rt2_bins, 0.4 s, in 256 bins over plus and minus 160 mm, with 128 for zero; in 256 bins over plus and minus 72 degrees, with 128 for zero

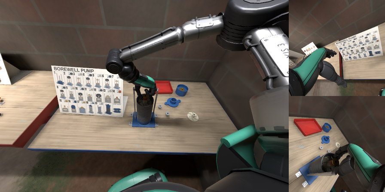R 430 -159 970, -9 -4 -100, 4 -100 4, 28, tips 15 25 124, 24 68 125, 7 69 125, -10 41 65, -21 39 59. L 425 247 1210, 0 0 -100, -100 0 0, 96, tips 15 12 123, 21 -106 124, 4 -106 125, -13 -107 122, -28 -104 102. Base. Head -20 40. Camera 129 -29 1307, 64 -26 -72, -34 -94 4

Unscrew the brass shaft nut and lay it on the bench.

0 128 128 128 129 128 130 209 128 133 128 127 123 128 128 123 128 128 128 128 128 128 128 128 128 128 128 128 128 0 128 128 128 128 128 128 128 128 128 128 128 128 128 128 128 128 128 128 128 128
